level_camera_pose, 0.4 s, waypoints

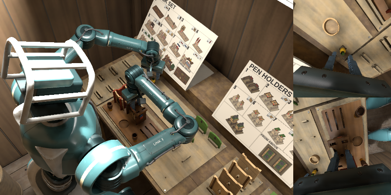R -55 1077 766, -1 100 0, -81 -1 -59, 21. L 30 1129 985, 4 99 11, -91 -1 40, 36. Base. Camera 1191, 0 80 60, 100 1 0
R486769442499600500419499441021 L507782496504599511409499540036 B500500500

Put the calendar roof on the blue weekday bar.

R486770442500600500419500441000 L507783496504599511409500541036
